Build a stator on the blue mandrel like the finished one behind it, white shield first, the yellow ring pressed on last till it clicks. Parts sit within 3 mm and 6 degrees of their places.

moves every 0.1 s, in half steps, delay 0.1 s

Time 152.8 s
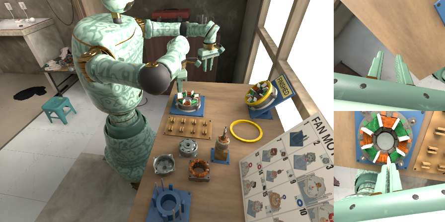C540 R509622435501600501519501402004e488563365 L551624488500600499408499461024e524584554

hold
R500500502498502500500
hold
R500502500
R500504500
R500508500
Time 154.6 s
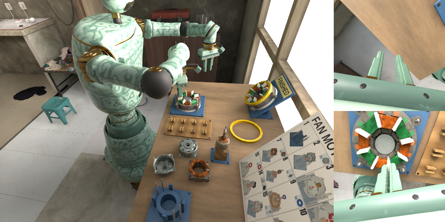C540 R509630435500600500518500402004e489567366 L551624488500600499408499461024e524584554

R500510500
R498510500
R498510500
R498510499
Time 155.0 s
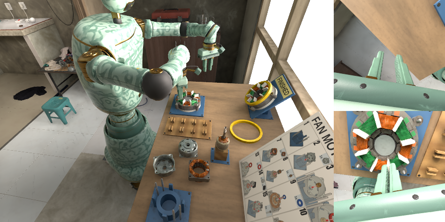C540 R509632435500600500518500402004e490569366 L551624488500600499408499461024e524584554

hold
R498502500
hold
hold
R500500500
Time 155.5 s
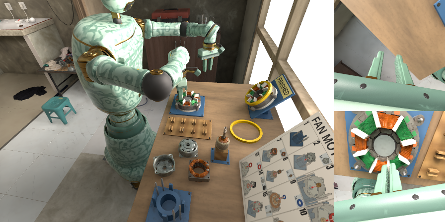C540 R509634435501600500518500402004e490569366 L551624488500600499408499461024e524584554

hold
hold
hold
R498500500500500500510
hold
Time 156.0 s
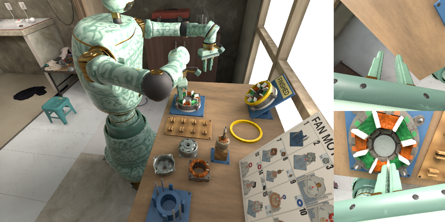C540 R509634435500600500518500402004e490569366 L551624488500600499408499461024e524584554

hold
hold
R500492500
R500478498
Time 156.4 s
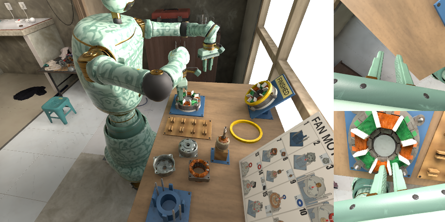C540 R509634435500600500518500402014e490569366 L551624488500600499408499461024e524584554

R510468489500508498500
R534470465500528498500
R561478439500548500512
R579488420500560500500
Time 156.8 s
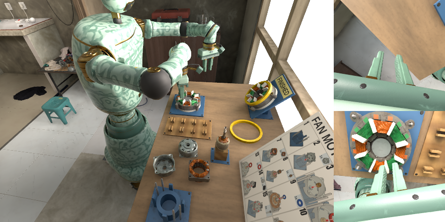C540 R512629431501600500510499400014e488567364 L551624488500600499408499461024e524584554

R587494412500566500500
R591498409500570498500
R590500407500572498500
R590500407500570498500
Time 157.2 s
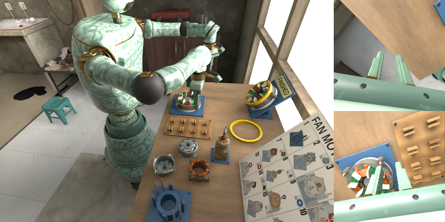C540 R530627414500600500464500407026e484567359 L551624488500600499408499461024e524584554

R590500407500570498500
R591498409500570498500
R588500414500566498500
R578506423500558498500
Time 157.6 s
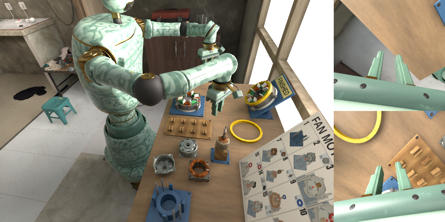C540 R549627394500600500423500437026e485569360 L551624488500600499408499461024e524584554

R561514439498546499500
R538518464498530499500
R520520483498516499500
hold
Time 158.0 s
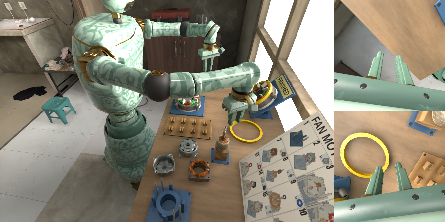C540 R561630381499600500406500466026e491571368 L551624488500600499408499461024e524584554

R502504500
hold
hold
hold
R498518500500500500496
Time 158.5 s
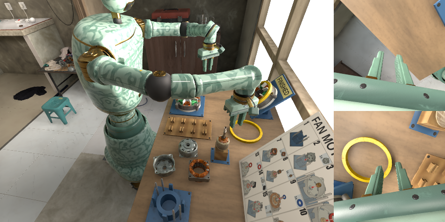C540 R562632380500600499405500469026e491572369 L551624488500600499408499461024e524584554

R498538499
R498550499
R500550500
R500540500
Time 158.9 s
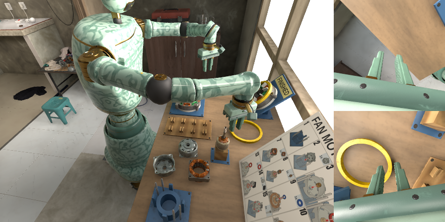C540 R562638380500600500405500469022e491576369 L551624488500600499408499461024e524584554

R500528500
R498514500
R498504500500500498478
hold
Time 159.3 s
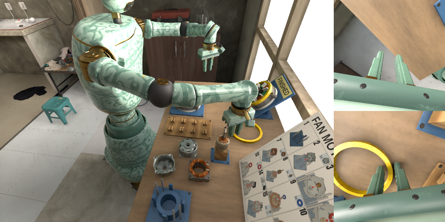C540 R562645380500600500405500469022e492579370 L551624488500600499408499461024e524584554

hold
hold
R500494500
R500478500
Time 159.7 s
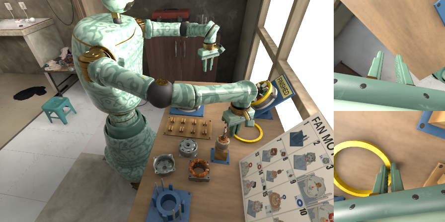C540 R562645380500600499405500469007e491579370 L551624488500600499408499461024e524584554

R498458500
R496438501500498500500
R489430507500494500500
R471434526500482500500
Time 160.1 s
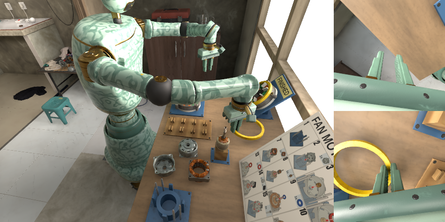C540 R562638380501600499405500468007e491575368 L551624488500600499408499461024e524584554

R448444546500468502500
R424466566500454502500
R409486581502442501500
R402500586502438501500
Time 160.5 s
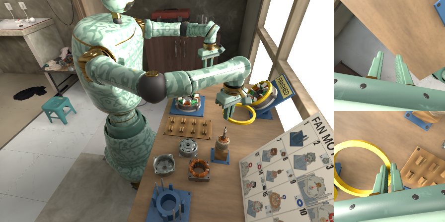C540 R553626389501600499414500449007e486568361 L551624488500600499408499461024e524584554

R402500586500438502500
R402500586500438502500
R403500584500438502500
R414502575500446502500
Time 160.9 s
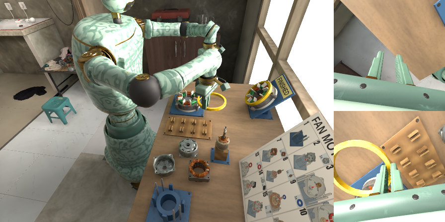C540 R533626407501600499445500416007e481567356 L551624488499600499408499461024e524584554

R427504564500454502500
R450506546502468501500
R468508529502480501500
R485506514500490502500
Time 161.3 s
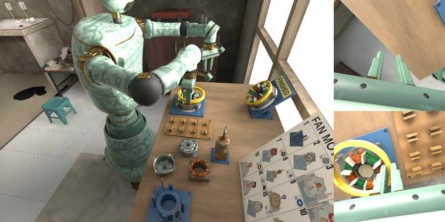C540 R518627420501600500476500403007e482567357 L551624488500600499408499461024e524584554

R495502505500496500500
hold
hold
hold
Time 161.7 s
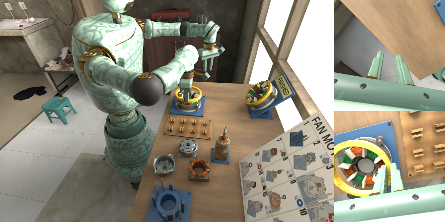C540 R516628422501600500480500402007e483567358 L551624488500600499408499461024e524584554

R498500500
R496500501
R496500501502500500500
R496502501
R498504500
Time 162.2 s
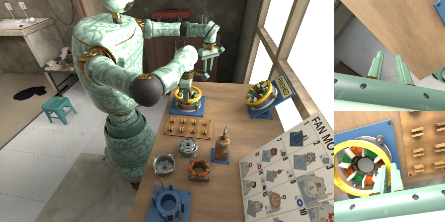C540 R516628422501600501480501402007e483568358 L551624488500600499408499461024e524584554

R500508500
R500510500
R498510500
R498510500
